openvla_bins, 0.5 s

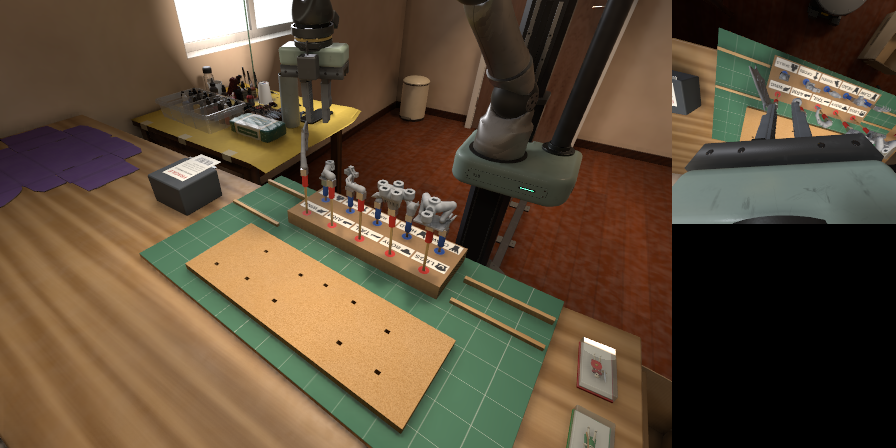R -34 -207 666, 3 77 64, 97 14 -21, 21. Base. Camera 491, 0 -79 -61

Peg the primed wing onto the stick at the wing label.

104 146 128 127 99 103 49 128 128 128
